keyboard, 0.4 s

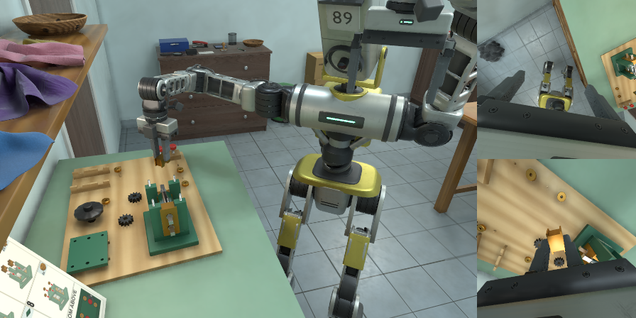R -235 507 872, 0 100 0, 90 0 -43, 26. L 247 181 522, 0 100 0, -91 0 40, 110. Base. Camera 1486, 0 51 86, 100 0 0

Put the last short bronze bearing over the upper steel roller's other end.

R> d19 r41 s93 e31 x26
